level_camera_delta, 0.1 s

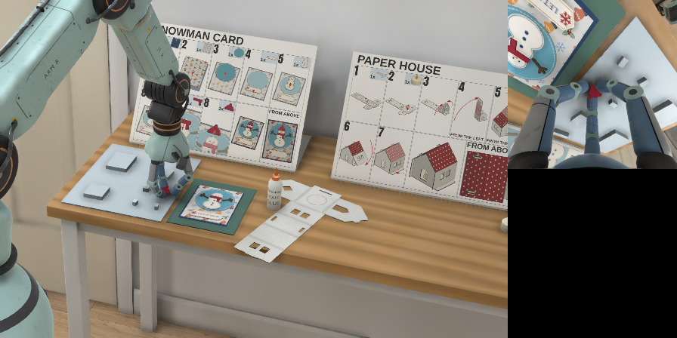R -140 994 1594, 0 100 1, -100 0 9, 17, tips 0 -16 146, 14 8 146, -15 8 145. Base. Camera 1014, 3 50 86, 100 -5 0

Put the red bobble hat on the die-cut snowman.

R500500500500500500504t500499501i501500501m499501501 B500500500
